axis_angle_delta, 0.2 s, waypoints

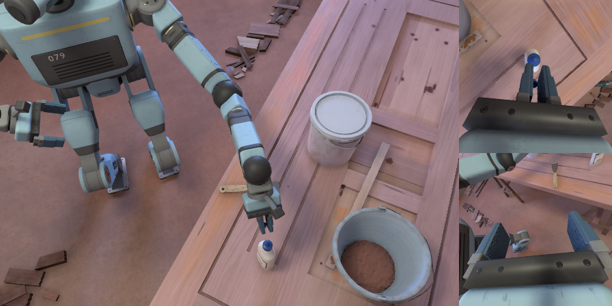R 498 -63 1204, 9 87 -49, 98 -17 -12, 94. L 887 390 1017, 58 -5 -81, -9 -100 0, 11. Camera 1245 200 2025, -52 15 -84, 32 95 -3

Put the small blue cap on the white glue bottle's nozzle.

right position: 0.0 0.0 0.0
left position: 0.8 -0.1 -0.2; gripper: 0.0
